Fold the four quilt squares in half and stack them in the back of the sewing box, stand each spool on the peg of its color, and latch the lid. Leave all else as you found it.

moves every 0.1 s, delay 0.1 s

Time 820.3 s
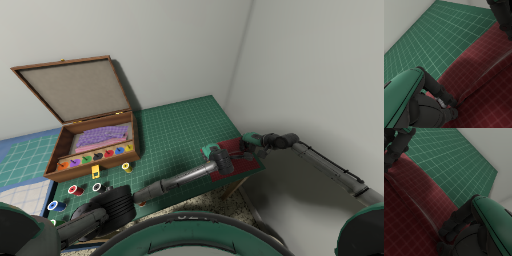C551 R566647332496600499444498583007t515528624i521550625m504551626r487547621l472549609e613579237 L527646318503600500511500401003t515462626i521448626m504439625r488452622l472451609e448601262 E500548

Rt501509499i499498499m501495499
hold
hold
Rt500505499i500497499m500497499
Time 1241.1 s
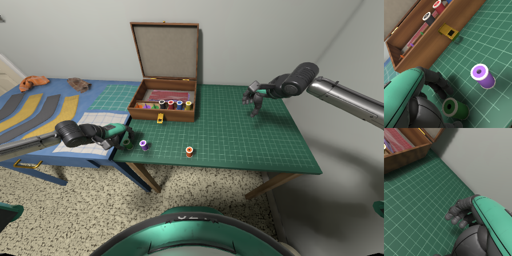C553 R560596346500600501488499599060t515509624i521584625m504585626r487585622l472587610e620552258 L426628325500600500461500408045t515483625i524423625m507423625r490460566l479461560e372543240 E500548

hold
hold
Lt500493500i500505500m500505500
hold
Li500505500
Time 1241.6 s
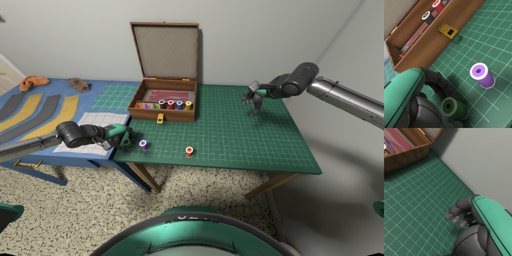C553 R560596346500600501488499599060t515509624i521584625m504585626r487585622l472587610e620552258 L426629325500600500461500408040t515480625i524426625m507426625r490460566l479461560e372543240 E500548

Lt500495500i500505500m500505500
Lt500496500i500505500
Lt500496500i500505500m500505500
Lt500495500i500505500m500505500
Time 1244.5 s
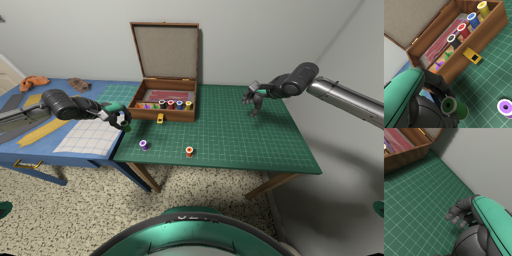C553 R560596346500600501488499599060t515509624i521584625m504585626r487585622l472587610e620552258 L430606335500600501470501405021t515471624i523434625m506435625r490458556l478458551e373542244 E500548

L513494530500495500500e511511530
L513495531501496500500e513511530
L513497530501496500500e514512528
L512500529501495500500
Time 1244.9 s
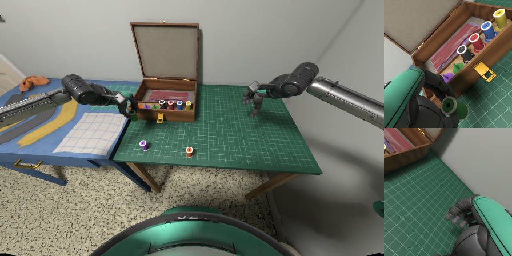C553 R560596346500600501488499599060t515509624i521584625m504585626r487585622l472587610e620552258 L437603350500600502477502403021t515471624i523434625m506435625r490458556l478458551e379549259 E500548

L512499529501496500500
L512500528501496500500
L512500528501496500500
L512500529501496500500
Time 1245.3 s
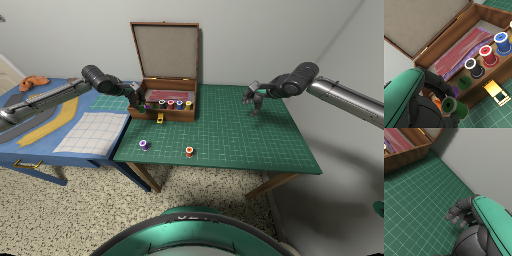C553 R560595346500600501488499599060t515509624i521584625m504585626r487585622l472587610e620552258 L442603363500600502483502401021t515471624i523434625m506435625r490458556l478458551e387553270 E500548

L512501528501496500500
L511503526501496500500
L510505523
L508507518501498500500
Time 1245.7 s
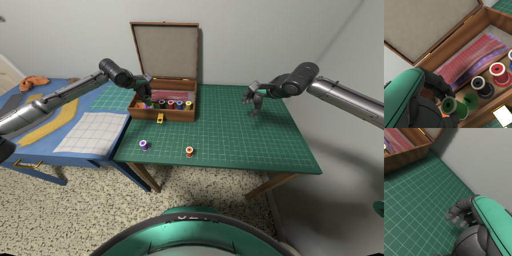C553 R560595346500600501488499599060t515509624i521584625m504585626r487585622l472587610e620552258 L447604375500600502489502401021t515471624i523434625m506435625r490458556l478458551e396556279 E500548

L506506513
L503503507
hold
L500500500
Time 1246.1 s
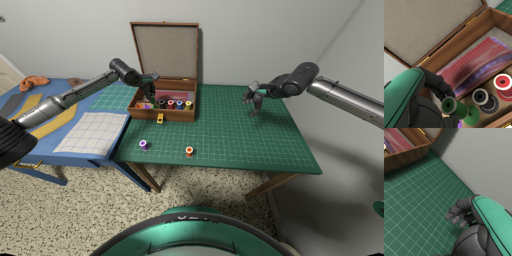C553 R560595346500600500488500599060t515509624i521584625m504585626r487585622l472587610e620552258 L449606380500600503490503401021t515471624i523434625m506435625r490458556l478458551e399557282 E500548

L500500500
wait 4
L500501500
L500502500
L500503500
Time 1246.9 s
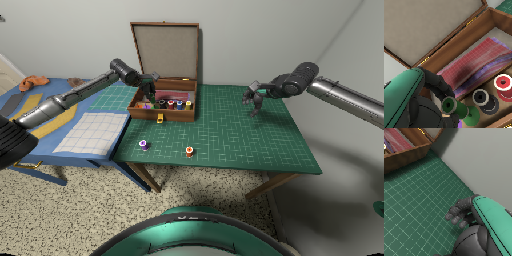C553 R560595346500600501488499599060t515509624i521584625m504585626r487585622l472587610e620552258 L449607380500600503490503401021t515471624i523434625m506435625r490458556l478458551e399557282 E500548

L500503500
L500504499
L500504499
L500504500
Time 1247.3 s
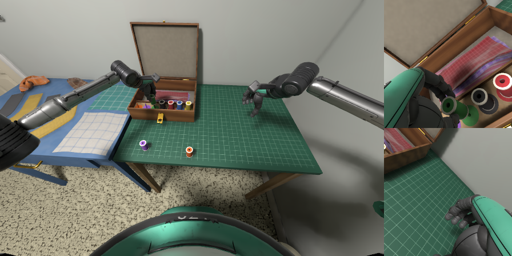C553 R560595346500600500488500599060t515509624i521584625m504585626r487585622l472587610e620552258 L450608380500600503490503401021t515471624i523434625m506435625r490458556l478458551e399558282 E500548

L500504500
L500504500
L499504500
L499504500t501481495m499509497r500499500
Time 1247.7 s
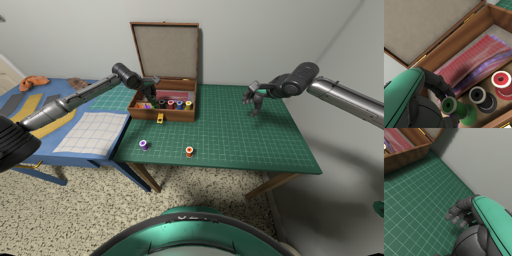C553 R560595346500600500488500599060t515509624i521584625m504585626r487585622l472587610e620552258 L450610380500600503490503401021t515471624i523434625m506435625r490458556l478458551e400559282 E500548

L500504500
L500504500
L500504500
L500504500e500498501
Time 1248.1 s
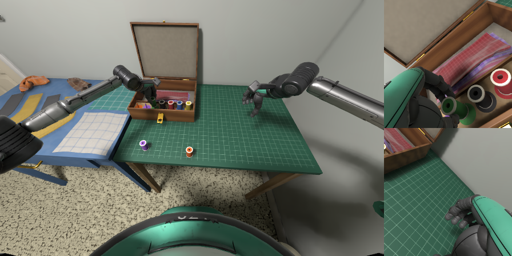C553 R560595346500600501488499599060t515509624i521584625m504585626r487585622l472587610e620552258 L449612380500600503490503401021t514471624i523434625m506436625r490457556l478458551e400560282 E500548

L500504499
L500504500
L500504500
L500504500
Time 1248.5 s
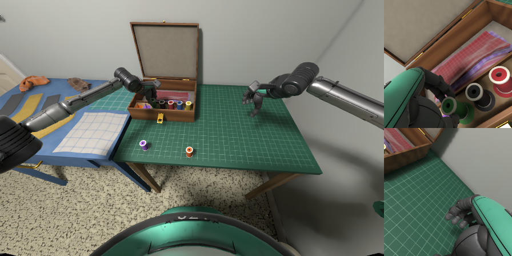C553 R560595346500600501488499599060t515509624i521584625m504585626r487585622l472587610e620552258 L450614380500600503490503401021t514471625i523434625m506436625r490457556l478458551e400559282 E500548

L500504500
L500504500
L500504499
L500503499
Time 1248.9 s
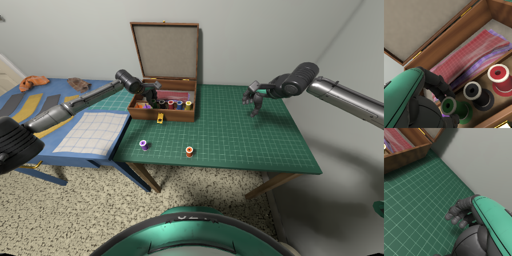C553 R560595346500600501488499599060t515509624i521584625m504585626r487585622l472587610e620552258 L449616380500600503490503401021t514472625i523434625m506436625r490457556l478458551e401560282 E500548

L500502500
L500502500
L500500500
hold
L500500500
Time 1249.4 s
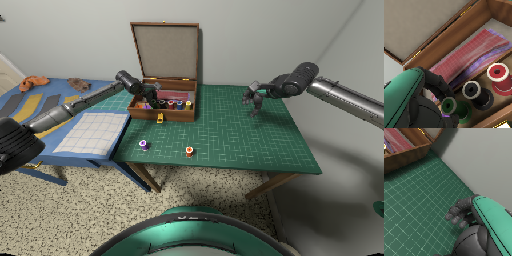C553 R560595346500600500488500599060t515509624i521584625m504585626r487585622l472587610e620552258 L449616380500600503490503401021t514471624i523434625m506436625r490457556l478458551e401560282 E500548

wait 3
Lt501483495i499510497m500508497
Lt500492498i500505499m500503499
Lt500501500i500499500m500499500
hold
Lt500501500i499498500m500498500
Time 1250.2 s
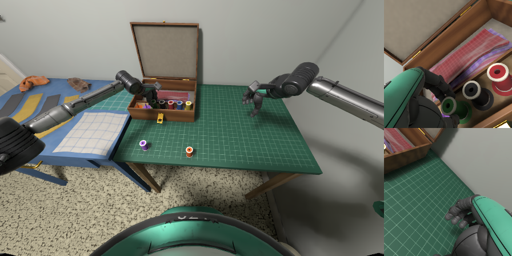C553 R560595346500600501488499599060t515509624i521584625m504585626r487585622l472587610e620552258 L449616380500600503490503401024t514473625i524433625m506434625r490457556l478458551e401560282 E500548

Lt500502500i500498500m500498500
Lt500504500i500496500m500496500
Lt501507500i500494500m500494500r500502503l500502504
Lt501505500i500496500r500503504l500501503
Lr500502506l501502505
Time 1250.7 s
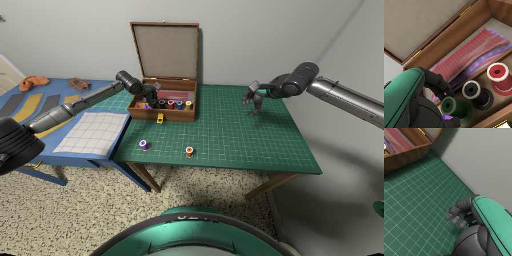C553 R560595346500600500488500599060t515509624i521584625m504585626r487585622l472587610e620552258 L449617380500600503490503401035t514479625i523428625m506429625r490458558l478459552e401560282 E500548

Lm501499500l501501502
Ll500500502
Lr500500502l500500502
Lr500500502
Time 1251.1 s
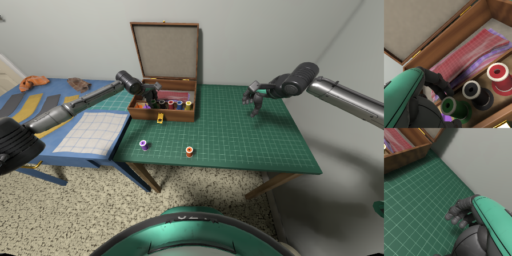C553 R560595346500600501488500599060t515509624i521584625m504585626r487585622l472587610e620552258 L449617380500600503490503401038t515480625i523427625m507427625r490460564l478460557e401560282 E500548

Lr500500502l500500502
Lr500500502l500500502
Lr500500502
Li501499500m500499500
L500496500t500504500i501496500m500496500
L500490500i500496500m500496500l501501501
L500485499
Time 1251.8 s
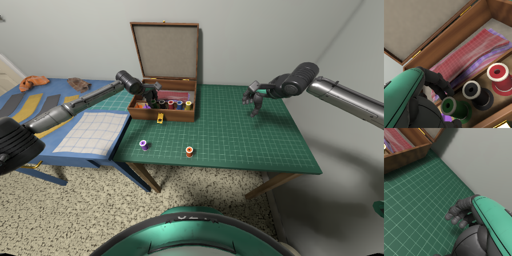C553 R560595346500600500488500599060t515509624i521584625m504585626r487585622l472587610e620552258 L449615380500600503490503401042t515482625i524424626m507425625r490460566l478460559e400560282 E500548

L500482497500501500500
L499482487500503500500
L498484475500504500500
L497492469499505500500
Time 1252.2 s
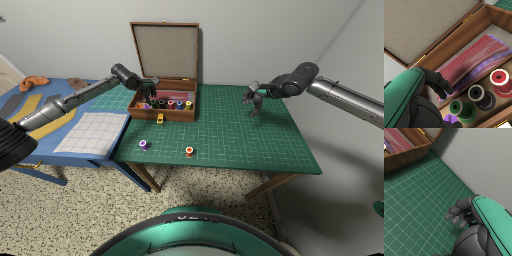C553 R560596346500600500488500599060t515509624i521584625m504585626r487585622l472587610e619552257 L449609377500600504488504401046t515484625i523423625m507423625r490460566l479461560e398558280 E500548

L498499468499506500500
L498504468499506500500
L498507469499506500500
L498509469498506500500
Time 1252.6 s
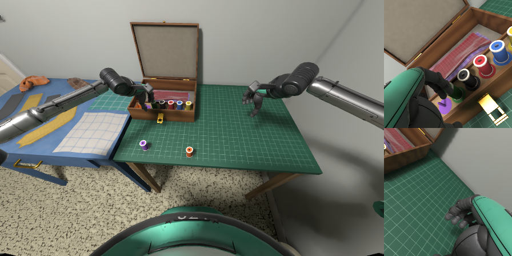C553 R560595346500600500488500599060t515509624i521584625m504585626r487585622l472587610e620552258 L448608362500600503479503402046t515484625i523423625m507423625r490460566l479461560e387556269 E500548

L498508468498506500500e485492481
L498508468499505500500
L498508469499504500500
L498509470499504500500
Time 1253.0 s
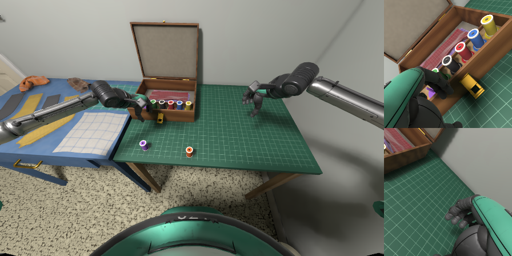C553 R560595346500600500488500599060t515509624i521584625m504585626r487585622l472587610e620552258 L447612348500600502471502404046t515484625i523423625m507423625r490460566l479461560e381553260 E500548

L497509470499504500500
L497510469499504500500
L498510470499504500500
L499510472499503500500
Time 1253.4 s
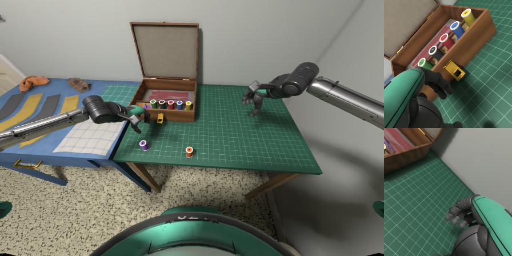C553 R560595346500600500488500599060t515509624i521584625m504585626r487585622l472587610e620552258 L446616335500600501465501406046t515484625i523423625m507423625r490460566l479461560e376550252 E500548

L499509475499503500500
L499508481
L499505487500502500500
L499503492
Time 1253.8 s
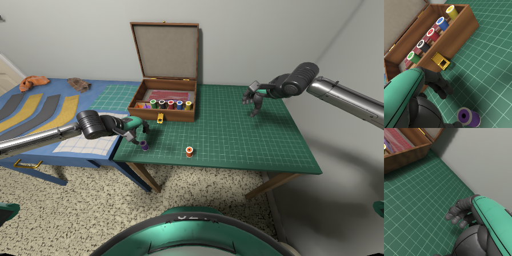C553 R560595346500600501488499599060t515509624i521584625m504585626r487585622l472587610e620552258 L445620325500600500462500407046t515484625i523423625m507423625r490460566l479461560e374548247 E500548

hold
hold
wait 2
L500501500
L500504499
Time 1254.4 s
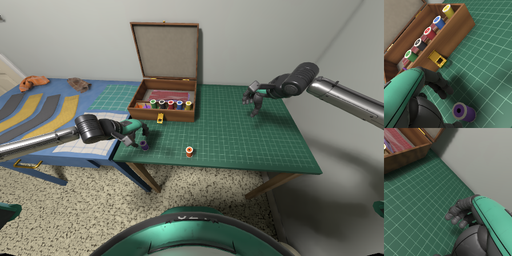C553 R560595346500600501488499599060t515509624i521584625m504585626r487585622l472587610e620552258 L445620324500600500461500408046t515484625i523423625m507423625r490460566l479461560e374548246 E500548

L500507499
L500508499499500501500
L500510499
L500511499
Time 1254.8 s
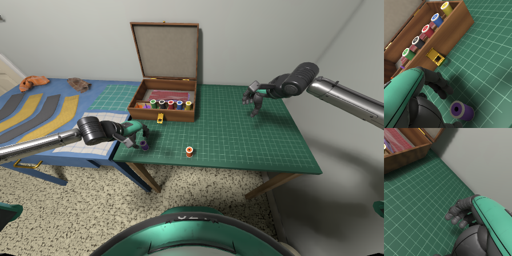C553 R560595346500600501488499599060t515509624i521584625m504585626r487585622l472587610e620552258 L445623324500600500461500408046t515484625i523423625m507423625r490460566l479461560e374549247 E500548

L500510500
L500508500
L500507500
L500505500
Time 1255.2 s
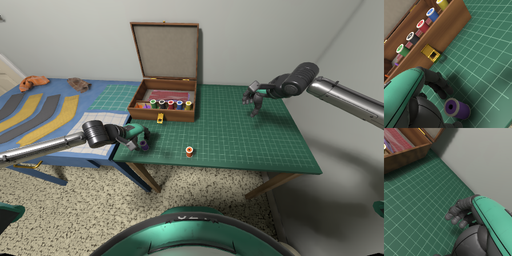C553 R560595346500600501488499599060t515509624i521584625m504585626r487585622l472587610e620552258 L445628323499600499461499408046t515484625i523423625m507423625r490460566l479461560e375551247 E500548

hold
hold
hold
Lt500493500i500505500m500505500
hold
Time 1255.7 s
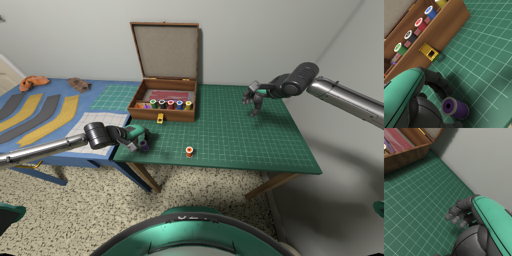C553 R560595346500600501488499599060t515509624i521584625m504585626r487585622l472587610e620552258 L445629323500600499461499408044t515483625i523424626m507424625r490460566l479461560e375551247 E500548

Lt500494500i500505500m500505500
Lt500495500i500505500m500505500
Lt500495500i500505500m500505500
Lt500495500i500505500m500505500
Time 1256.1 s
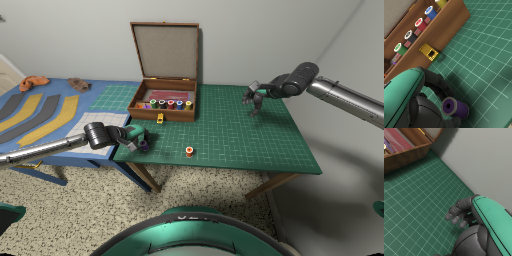C553 R560595346500600501488499599060t515509624i521584625m504585626r487585622l472587610e620552258 L445629323500600499461499408029t515475625i523431626m507431625r490460566l479461560e375551247 E500548

Lt500495500i500505500m500505500
Lt500500499i500501500m500505500
Lm500502500
Lt501491498i500505499m500503499r500500499l500500499
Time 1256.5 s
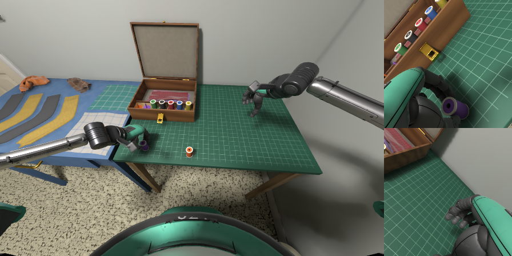C553 R560595346500600501488499599060t515509624i521584625m504585626r487585622l472587610e620552258 L445629323500600500461499408025t515475624i524433626m507435626r490460566l479461560e375551247 E500548

Lt502483496i499508498m499504498r500500497l500500497
Lt501488498i499505499m500503499l501500497
Lt501488497i499506498m500504498r500500497
Lt501487497i499508498m500506498r500500497l501499497
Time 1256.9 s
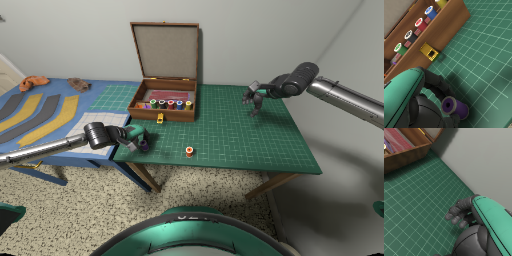C553 R560595346500600501488499599060t515509624i521584625m504585626r487585622l472587610e620552258 L445629323499600499461499408023t515472624i524433626m506435626r490460563l479461557e375551247 E500548

Lt501485496m500506497
Lr500500497l500500498
Lm500506497r500500497l500500498
Lt502485496i499508498l500500498
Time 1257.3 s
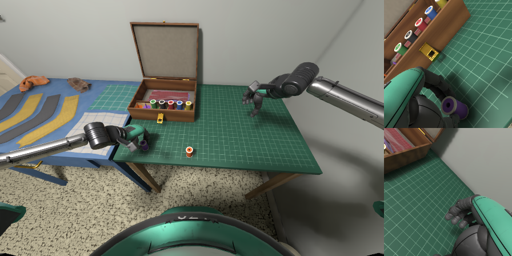C553 R560595346500600501488499599060t515509624i521584625m504585626r487585622l472587610e620552258 L445629323499600499461499408022t514472624i524434626m507435625r491460560l479461554e375551247 E500548

Lr500499497l500499498
L500497500
L500493500
L500487500r499499499l500499499
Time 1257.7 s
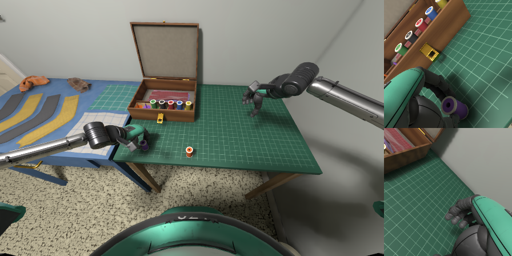C553 R560595346500600500488500599060t515509624i521584625m504585626r487585622l472587610e620552258 L445627323500600499461499408022t515472624i524434626m507435625r491459557l479460552e375551247 E500548

L501481500
L500476501500499500500
L499472503500498500500i498509498r500498499l500499499
L499470508500497499500
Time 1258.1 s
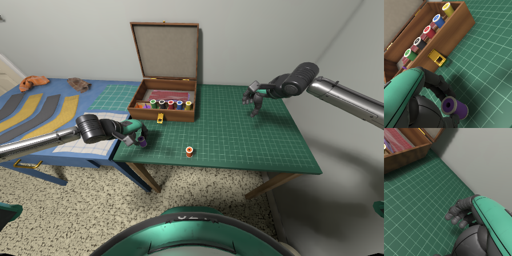C553 R560595346500600501488499599060t515509624i521584625m504585626r487585622l472587610e620552258 L445617324500600500463500407022t515472624i524434626m507435625r490458556l478459551e374547246 E500548

L499471513500497500500
L498476517500496500500
L497483520500496500500t503484496i499509497
L497488523500496500500m499507498e504502514
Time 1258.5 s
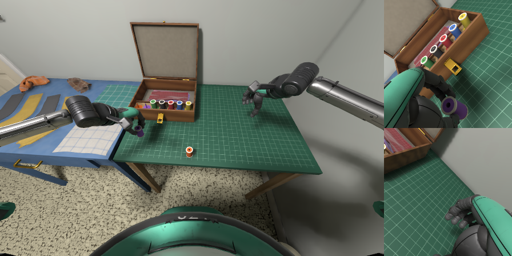C553 R560595346500600501488499599060t515509624i521584625m504585626r487585622l472587610e620552258 L444607331500600500468500405022t515472624i524434626m507435625r490457556l478458550e375547249 E500548

L496491526501495500500t502483495
L496492529501495500500
L496494532501496500500
L496495533501496500500t502482495i498510497
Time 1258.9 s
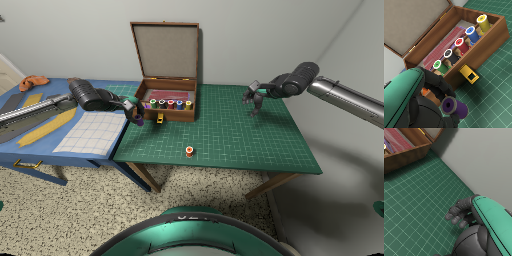C553 R560595346500600501488499599060t515509624i521584625m504585626r487585622l472587610e620552258 L442604344500600500474500403021t515471624i524434625m506436625r490457556l478458550e378549257 E500548

L496497532501495500500t502481494i498511497m500508497
L496499530501495499500t503480494
L496500530501496500500
L495499530501496500500
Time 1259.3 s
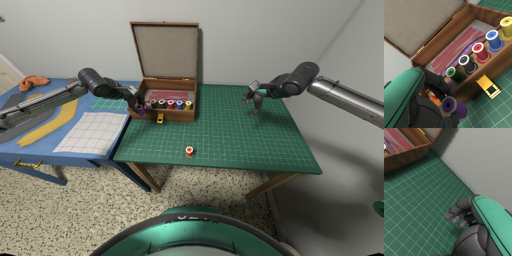C553 R560595346500600501488499599060t515509624i521584625m504585626r487585622l472587610e620552258 L441603358500600501481501402021t515471624i524434625m506436625r490457556l478458550e383552265 E500548

L495500530501496500500
L496501529501496500500
L496501529501496500500e515501519
L496502528501496500500
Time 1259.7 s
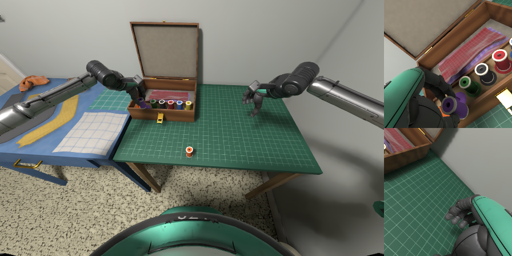C553 R560595346500600501488499599060t515509624i521584625m504585626r487585622l472587610e620552258 L439604371501600501487501401021t515471624i524434625m506436625r490457556l478458550e390554273 E500548

L497505524501497500500
L497507519
L498505514501499500500
L499503508
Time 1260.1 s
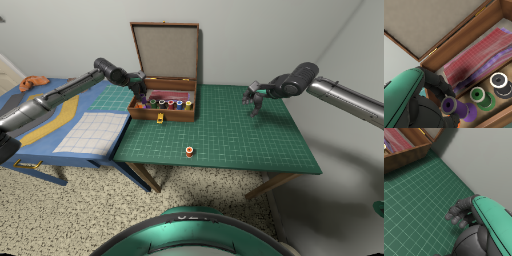C553 R560596346500600500488500599060t515509624i521584625m504585626r487585622l472587610e620552258 L438606380501600502490502401021t515471624i524434625m506436625r490457556l478458550e395556279 E500548

hold
hold
Lt501481494
hold
